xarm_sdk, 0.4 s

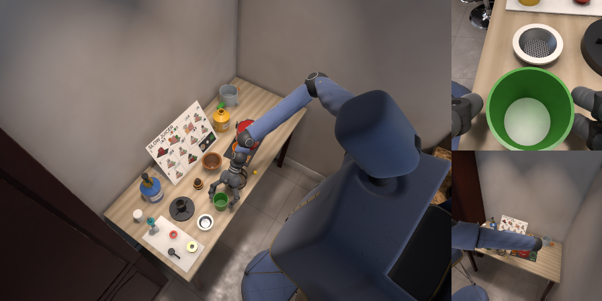R 529 34 76, -12 64 -76, 98 18 -1, 90, tips 0 -57 176, 15 55 178, -15 55 178. Base. Camera 103 435 1418, 39 -40 -83, -72 -69 0
arm.set_servo_cartesian([529.4, 33.6, 76.0, -179.4, -40.3, 99.9])
arm.set_gripper_position(501)
arm.move_thumb(0.0, -57.0, 176.3)
arm.move_index(15.2, 55.3, 178.1)
arm.move_middle(-15.2, 55.2, 177.8)
base.move(0.0, 0.0, 0.0)

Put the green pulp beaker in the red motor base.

arm.set_servo_cartesian([531.6, 32.2, 75.7, -179.5, -40.2, 100.0])
arm.set_gripper_position(376)
arm.move_thumb(0.0, -44.0, 176.3)
arm.move_index(15.2, 43.2, 178.1)
arm.move_middle(-15.2, 43.2, 177.8)
